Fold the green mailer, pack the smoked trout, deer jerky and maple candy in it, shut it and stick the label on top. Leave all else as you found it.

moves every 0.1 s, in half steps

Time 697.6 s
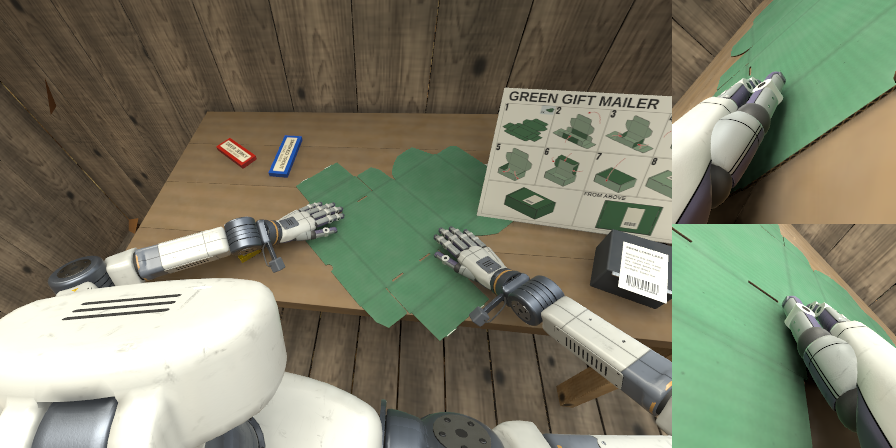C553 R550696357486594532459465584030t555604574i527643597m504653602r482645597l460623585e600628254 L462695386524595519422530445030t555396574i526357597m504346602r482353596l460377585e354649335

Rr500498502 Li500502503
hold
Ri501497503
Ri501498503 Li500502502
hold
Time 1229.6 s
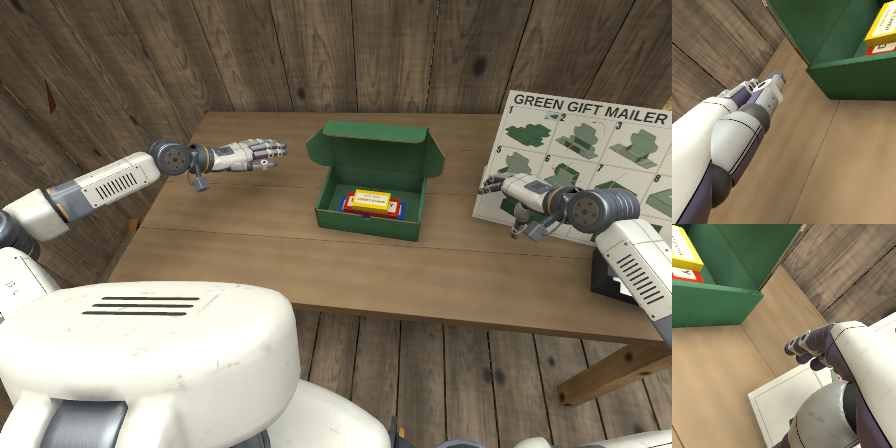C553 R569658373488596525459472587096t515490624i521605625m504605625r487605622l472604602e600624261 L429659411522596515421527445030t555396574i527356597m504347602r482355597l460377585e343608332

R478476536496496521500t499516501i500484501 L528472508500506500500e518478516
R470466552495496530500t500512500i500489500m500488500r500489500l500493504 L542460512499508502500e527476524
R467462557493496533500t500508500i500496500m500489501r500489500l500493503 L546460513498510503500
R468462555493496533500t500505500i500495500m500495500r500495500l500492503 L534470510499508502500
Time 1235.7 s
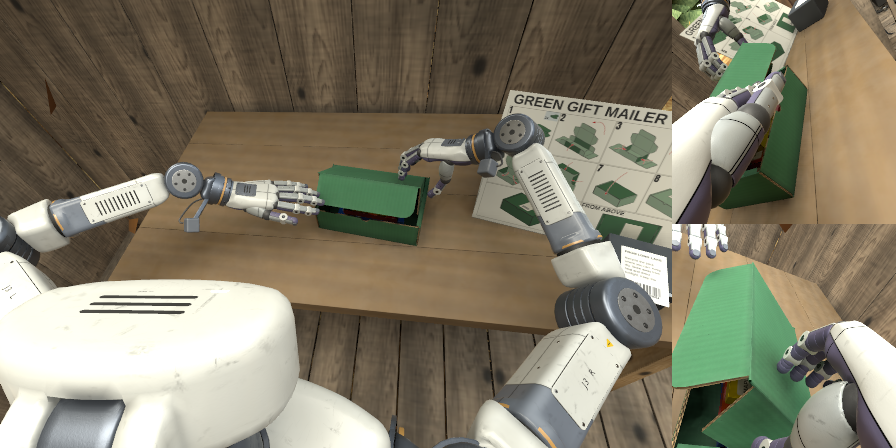C553 R526649389463593498421469554059t515509624i521583625m504584625r487585622l473584611e580633303 L452656371531595501405531495028t555396574i527359600m504347602r482355597l460377585e343609333

L593506476
R500500500499500497500l500499500 L587508479
R500500500501498494500l499503499 L555520492
R500500500504498490500 L520530506
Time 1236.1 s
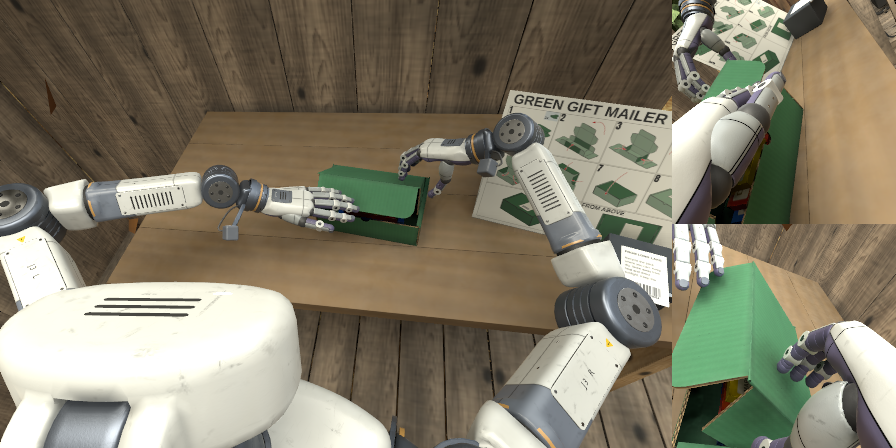C553 R526649389464593498421471553059t515509624i521584625m504584625r487585622l474581611e580633303 L468659367531595501405531495028t555396574i527359600m504347602r482355597l460377585e354604343

R497500501503496488500i500498500 L502532515
R496500500503496488500i500499500l499505498 L503528518
R498500499503496488500 L504522517
R499502497503496488500 L504518512
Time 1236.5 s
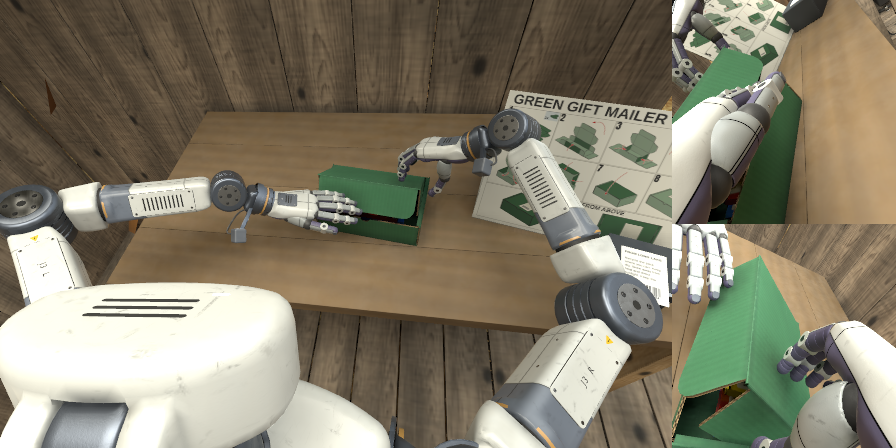C553 R526649389472596500417476551059t515509624i521583625m504584625r487585622l473583611e580631304 L469664370531595502405531496028t555396574i527359600m504347602r482355597l461376585e356608345

R498502499503496488500 L501514510
R498502499505496489500 L501516510l498501501e506502506
R498506496i501500500 L501518506
R499512494 L500520500
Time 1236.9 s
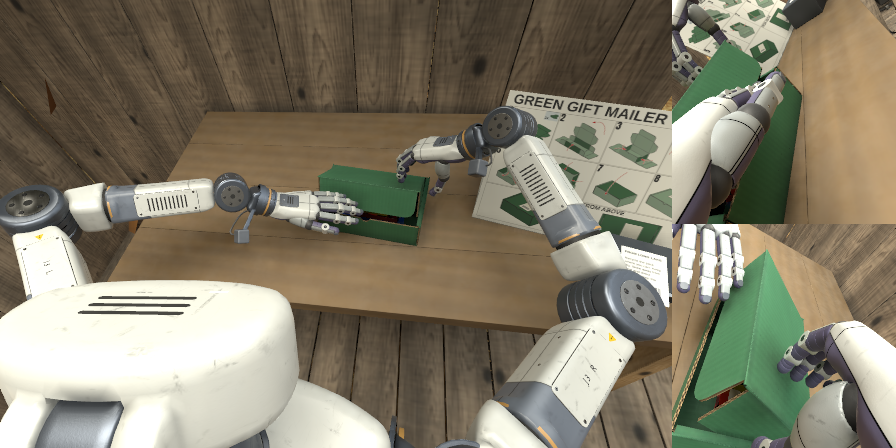C553 R526649389479598502415480548060t515509624i521584625m504584625r487585622l473583611e580629304 L469667372531595502405532496028t555396574i527359600m504347602r482355597l462376584e357609346

R498514492 L499522497l497502501
R497514493 L499520497
R497514493 L499520497l497502502
R497516493 L498522496l496502502
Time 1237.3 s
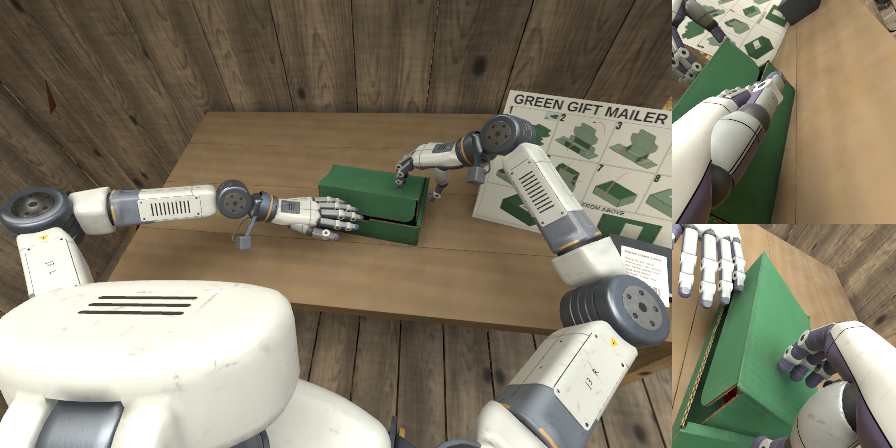C553 R526652387479598502415480548060t515509624i521584625m504584625r487585622l473583611e581631302 L469671371531595502405531496028t555396574i527359600m504347602r482355597l461377584e357611346

R497516493 L498522496
R497516493i500500501 L499522497
R499514494 L499518497
R499516494 L493512496
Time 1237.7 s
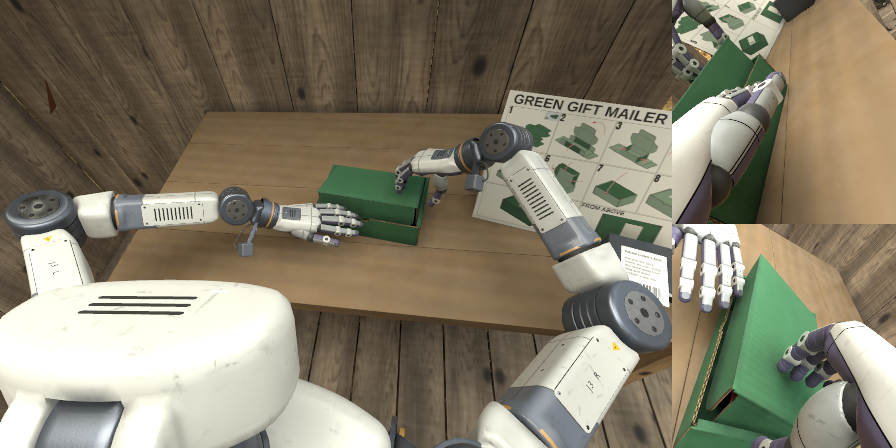C553 R525654386479598502415480548060t515509624i521584626m504584625r487585622l473584611e582633301 L469675370531595502405531496028t555396574i527359600m504347602r482355597l460378586e357613346

R499518494 L474496486
R497520493 L455482477e460490466
R497520493i500500499 L442474473l500499499e445490452
R499524494 L438474482l502499499e444504446
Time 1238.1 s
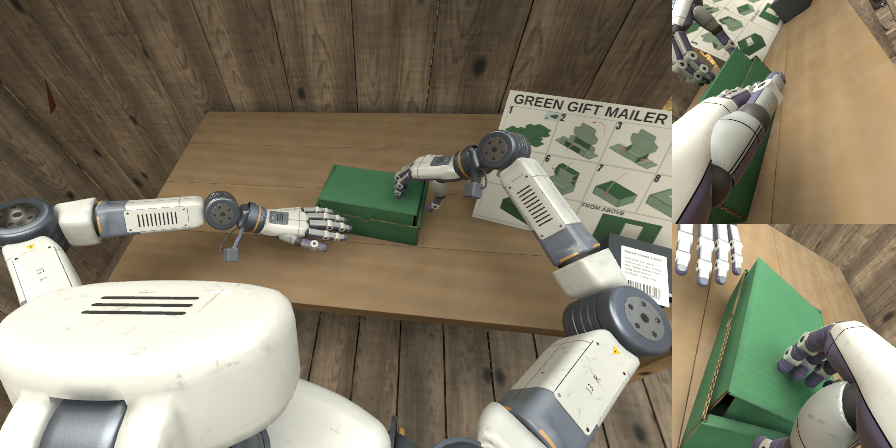C553 R525658384478598502415480548060t515509624i521585626m504584625r487585622l473584611e583635300 L461673365531595502405531495028t555396574i527359600m504347602r482355597l458378586e349612340

R498526496e502506497 L433476517500502500500l502499499e451514453
R498528496 L430478551499504497500e467522465
R499526497 L431480572e479518477
R499528497 L433484574499504497500e490512486
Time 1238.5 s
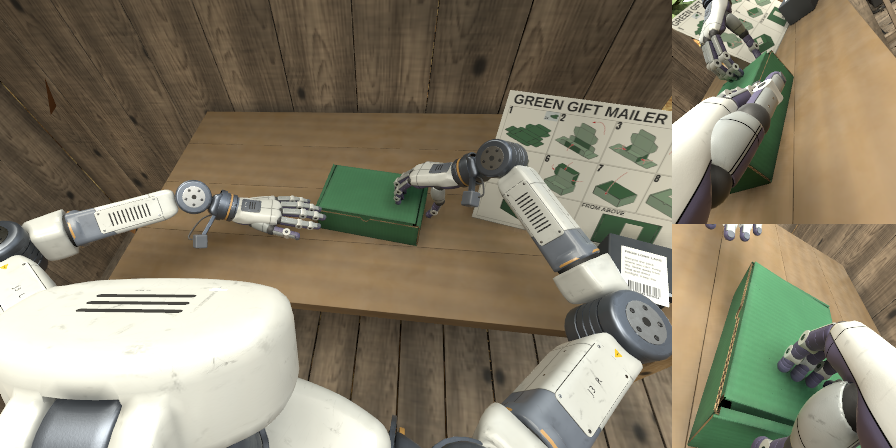C553 R525662383479598502415480548060t515509624i521585625m504584625r487585622l473584611e583635298 L447668373533595501405533497028t555396574i527359600m504347602r482355597l460378585e341615331

R500522500 L435482577499504497500e496506495
R500512500 L442482570
R500512500 L464490543
L488498516500500500500
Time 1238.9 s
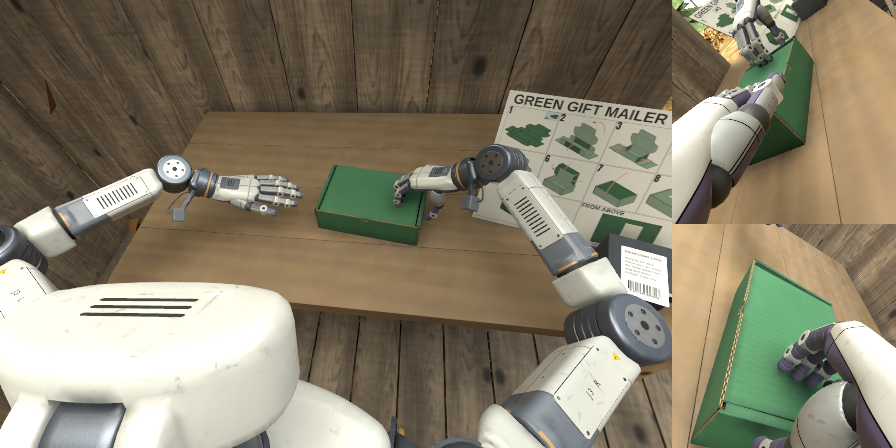C553 R525664383478598503415479548060t515509624i521585625m504585624r487585622l473584611e583637298 L435665386534594501406534499028t555396574i527358600m504347602r482355597l460377585e341616331

L501500503
hold
Rm500500502
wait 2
L502504501
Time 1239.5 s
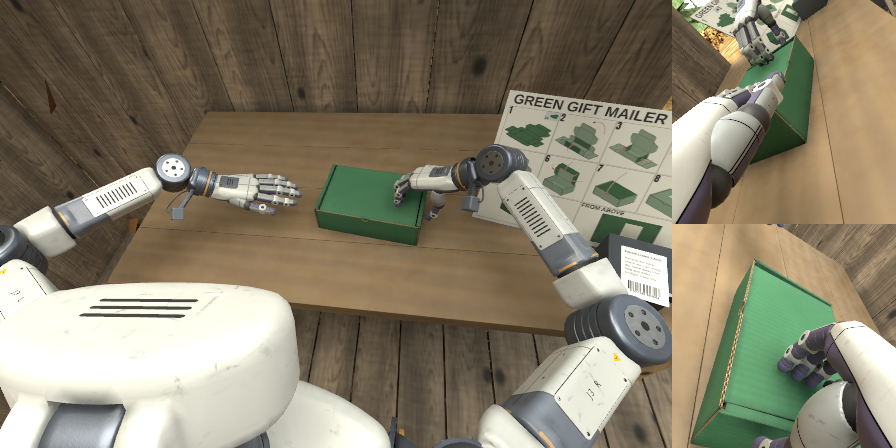C553 R525664383478597503415479548060t515509624i521585625m504585625r487585622l473584611e583637298 L435665386534594501406534499029t555396574i527358599m504347602r482355597l460377585e341616331

hold
L501502503
Rm500499502
hold
Rt500502500i500498500m500498501r500499500l499505499
R500496500t500512500i500488500m500487500r500488500l499495499
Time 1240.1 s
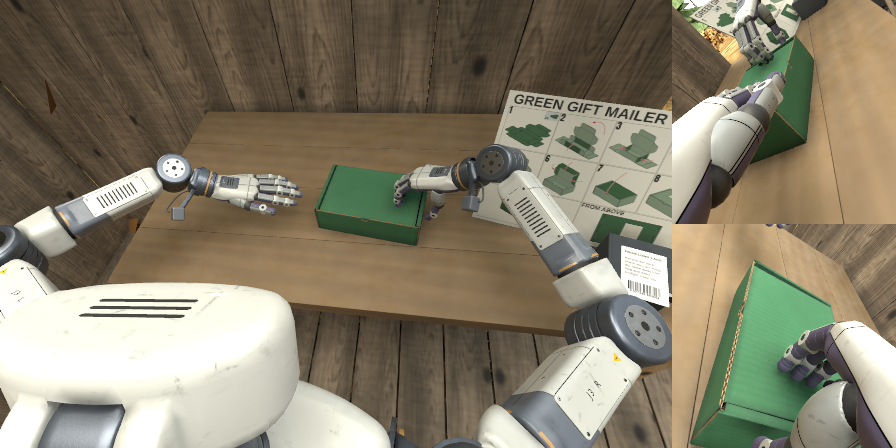C553 R525664383478597504415479548060t515510624i521584625m504584626r487585622l473585610e583637298 L435665386534594501406534499029t555396574i527358599m504347602r482355597l460377585e341616331

R500470500t500512500i500488500l499494499
R500442496t500511500i500489500m500487499r500489500l500493499
R502424482t500504499i500499500m500502499r500497500l500496499
R504426463t500508498i500496499m500500499r500497500l500494500
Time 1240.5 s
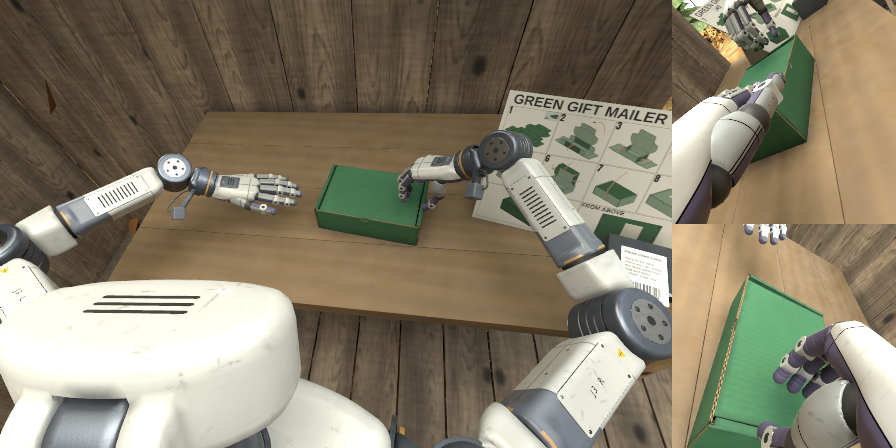C553 R525654382479598502415480548035t515522624i521572625m504572625r487572622l473577609e584633298 L435665387534594501406534499029t555396574i527358599m504347602r482355597l460377585e341616331

R507434443t500501500i500498500m500498500l500496500
R510438431t501512498i500492499m500494500e533472455
R510438428t503526491i499485496m500491498e532470452
R506454445t500505500i500497500m500498500
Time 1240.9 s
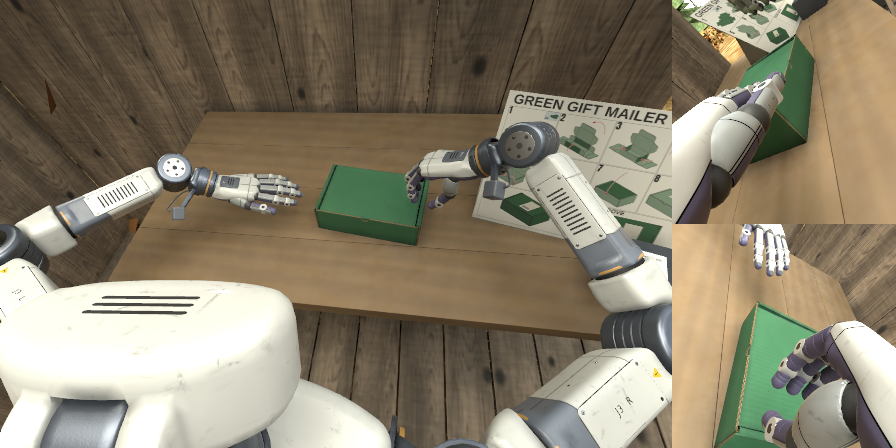C553 R527640369479598502415480548013t516537621i521563623m504567624r487571622l473573609e590627289 L435665386534594501406534499029t555396574i527358599m504347602r482355597l460377585e341616331

R502482475t499487503i500507502m500503501
R500498496
hold
hold
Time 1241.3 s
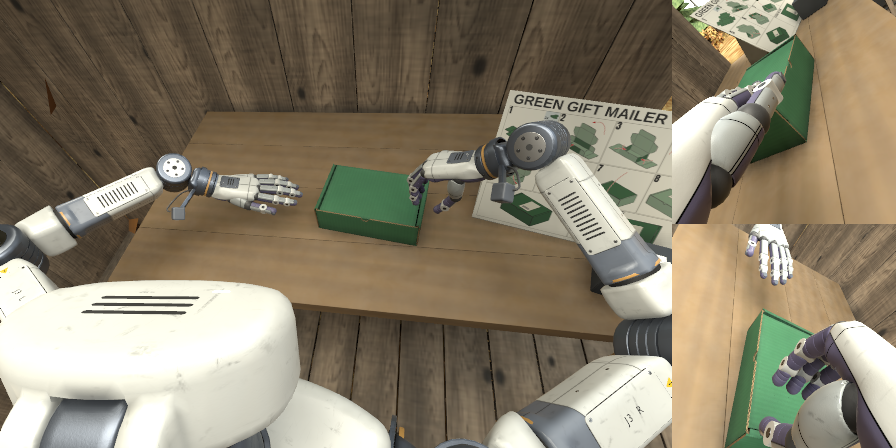C553 R527638365479598502415481548030t515525624i521569625m504570625r487570622l473573609e592626287 L435665387534594501406534499029t555396574i527358599m504347602r482355597l460377585e341616331

hold
R503500499
R511504502501504498500
R523510505503510499500e511494479
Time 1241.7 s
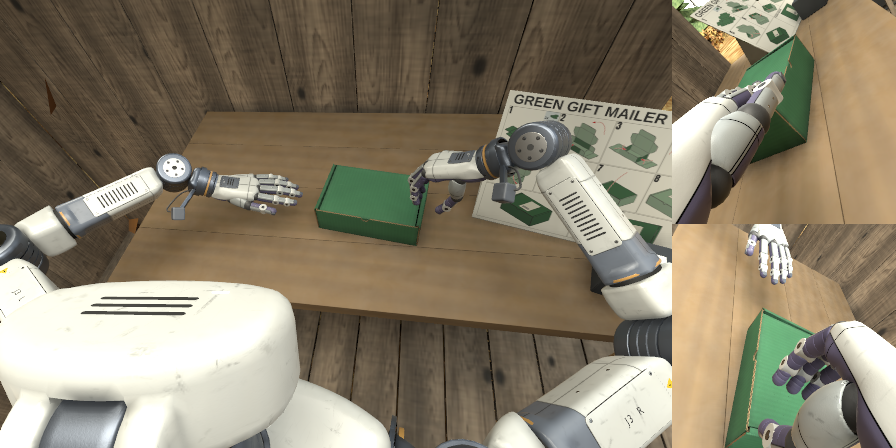C553 R528638365479598502415481549031t515524624i521569625m504570625r487570622l473573609e592626287 L435665386534594501406534499029t555396574i527358599m504347602r482355597l460377585e341616331

R533514507506518501500e517490466
R545516507509522501500e522492450
R558522506512526500500e525490438
R570526501513530501500e525486430
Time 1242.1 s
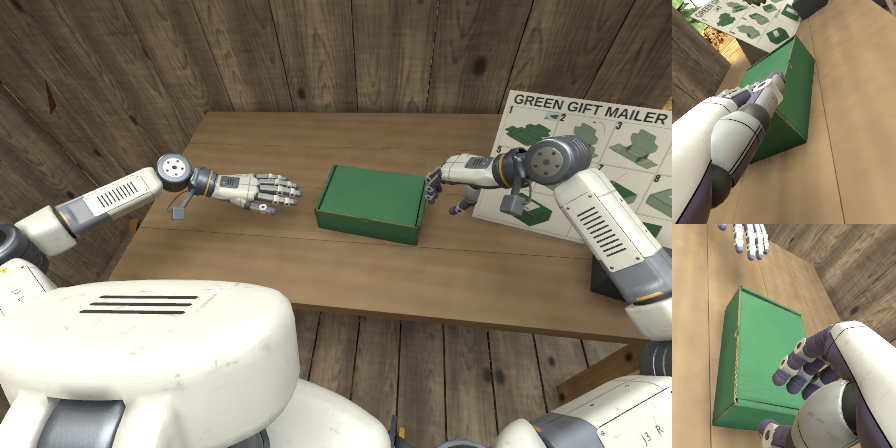C553 R537642367480597511423477560031t515524624i521569625m504570625r487570622l473573609e596624278 L435665386534594501406534499029t555396574i527358599m504347602r482355597l460377585e341616331

R581526499513534501500e525482419
R592526492516538501500e521484409
R600528483521540501500e518486396
R605528471522542502500e511486391
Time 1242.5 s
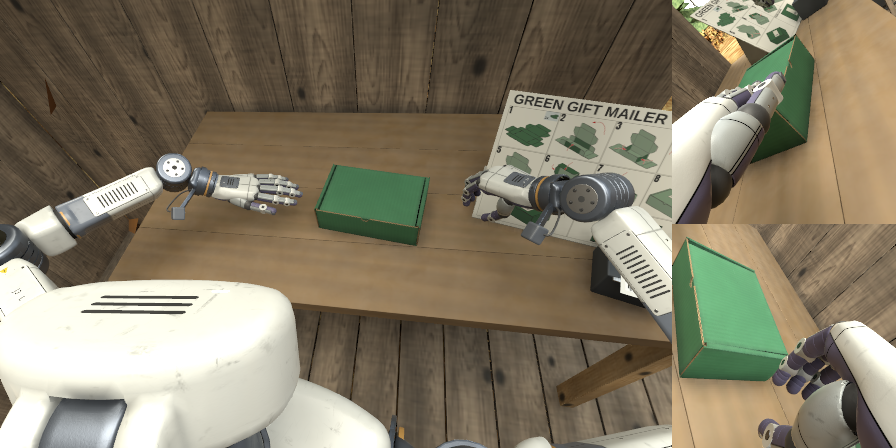C553 R556647366484595527442468575031t515524624i521569625m504570625r487570622l473573609e601621259 L435665387534594501406534499029t555396574i527358599m504347602r482355597l460377585e341616331

R612528461522544502500e506486386
R613524451524544503500e494488381
R610520437526544504500
R606518425526544504500
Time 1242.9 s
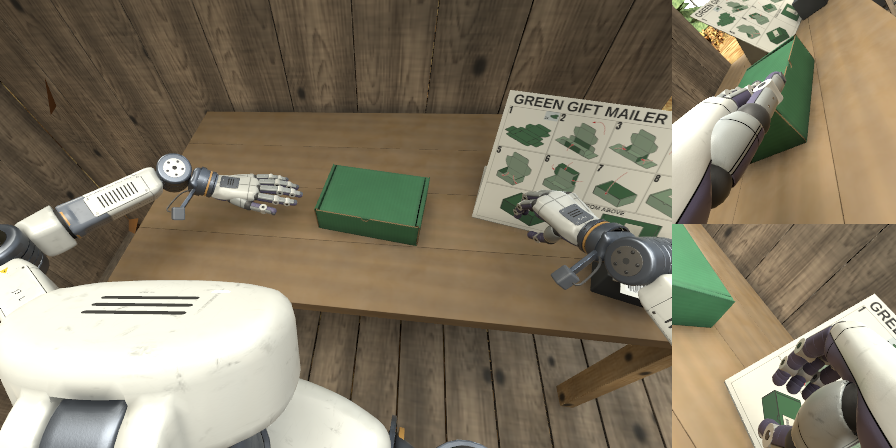C553 R580652357493588547468454583031t515524624i521569625m504570625r487570622l473573609e600618234 L435665386534594501406534499029t555396574i527358599m504347602r482355597l460377585e341616331

R600514416527542503500e467492383 Le499500502
R590510410528542504500e460500387 Le499500502
R580506406528540504500e454504393
R567504405528538504500e450502403
